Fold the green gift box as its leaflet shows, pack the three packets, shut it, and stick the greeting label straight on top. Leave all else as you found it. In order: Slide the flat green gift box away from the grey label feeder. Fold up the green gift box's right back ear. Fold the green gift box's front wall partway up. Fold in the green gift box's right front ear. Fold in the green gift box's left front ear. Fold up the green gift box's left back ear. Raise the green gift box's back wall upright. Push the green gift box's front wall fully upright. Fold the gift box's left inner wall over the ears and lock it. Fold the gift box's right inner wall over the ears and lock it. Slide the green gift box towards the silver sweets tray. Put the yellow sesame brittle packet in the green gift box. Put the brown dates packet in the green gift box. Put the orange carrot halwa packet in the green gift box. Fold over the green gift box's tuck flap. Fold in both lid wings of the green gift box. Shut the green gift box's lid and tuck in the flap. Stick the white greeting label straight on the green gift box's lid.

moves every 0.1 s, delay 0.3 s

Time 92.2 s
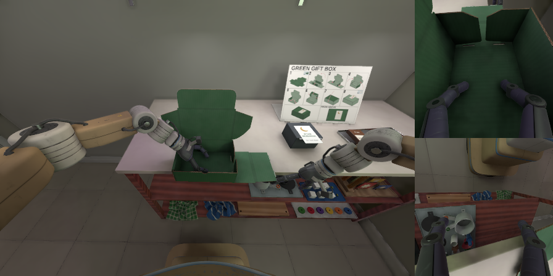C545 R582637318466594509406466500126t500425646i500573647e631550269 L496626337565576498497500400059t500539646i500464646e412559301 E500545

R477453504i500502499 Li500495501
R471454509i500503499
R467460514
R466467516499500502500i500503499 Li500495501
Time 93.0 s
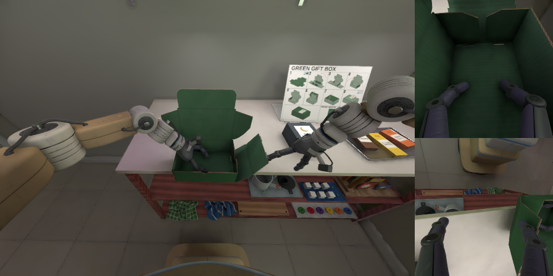C545 R563607325464593509407464500126t500425646i500574647e624539279 L496626337565576498497500400059t500539646i500463646e412559300 E500545

R475495510501499510500e494502505
R473496510501499510500e493505508 Li500493502
R477497508500500508500e492509509
R488499503500500504500
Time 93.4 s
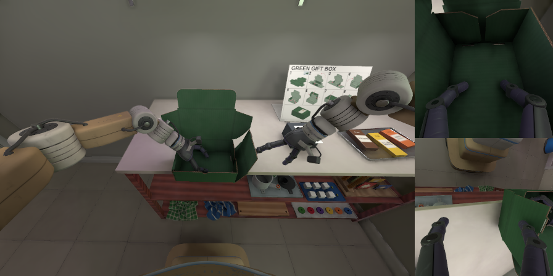C545 R554605330453588509412453499126t500425646i500574647e621540282 L496626337565576498497500400059t500538646i500463646e412559300 E500545

R496499500i500502499
Li500492501
hold
hold
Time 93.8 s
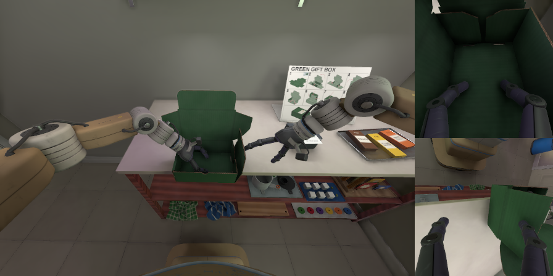C545 R548606332447584508415447498126t500425646i500575646e619543284 L496627337565576499497501400059t500539646i500463647e412560300 E500545

Li500491501
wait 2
R483498505500500502500t500512500i500489500
R467498509500500503500i500488500 Li500491501
R460498507500500500500t500511500i500488500 Li500491501
R461499503500500497500t500507499i500489499 Lt500500501
R465503500501501493500t500506500i500489500 Li500490501
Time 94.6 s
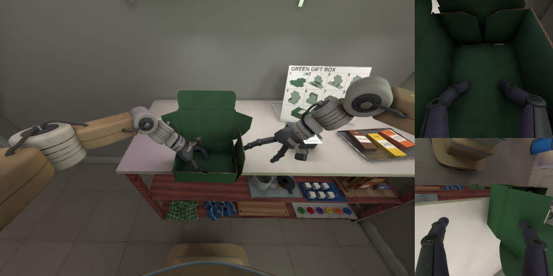C545 R544606334445583508416445498121t500431647i500569647e616544288 L496627337565576498497501400059t500538646i500463647e412560301 E500545

R467508499500501489500t500506500i500489500
R471514499500501486500t500506500i500487500
R477518499499502484500t500507500i500488500e454490520
R485521498500502482500t500508500i500488500e453486518
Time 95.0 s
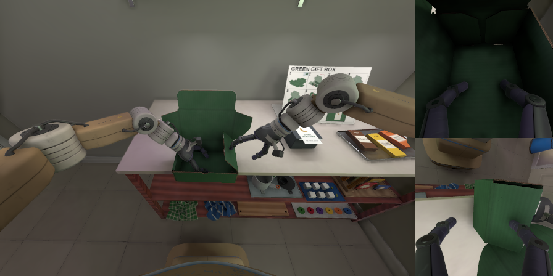C545 R529607335450586509413450498093t500442646i500551646e603543296 L496627337565576498497500400059t500538646i500462647e412560301 E500545

R492521498500502481500t500509500i500488501e453487513 Lt500501500
R498518498500501482500t500509500i500488501e457487510 Li500490501
R501515498500501483500t500509500i500502500e458486506
R502512499500502485500t500508500e461488503
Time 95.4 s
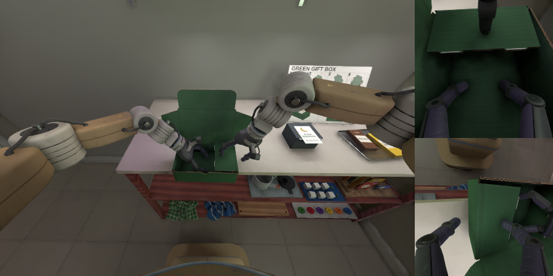C545 R522614334471595509404471500071t500450646i500538646e585538303 L496626337565576498496500400059t500538646i500462647e413559301 E500545

R501508499500502487500t500511500e464490501
R500506499500501491500t500512500e473494500 Lt500501500
R498502499500500495500t500512500e481495499
R499502499t500502499i500491499e489498499
